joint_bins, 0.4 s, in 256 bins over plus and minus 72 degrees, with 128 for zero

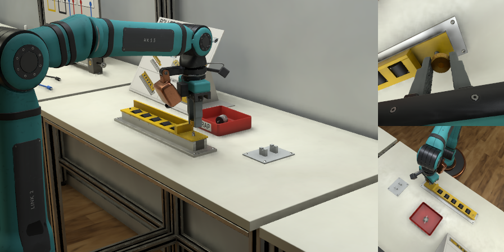R joints 18 -3 103 0 80 -156, 596 -175 85, 0 -1 -100, -67 -74 0, 27. Camera -916 -833 602, 87 39 -31, 40 -92 -3

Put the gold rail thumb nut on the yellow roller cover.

128 128 129 128 127 128 0
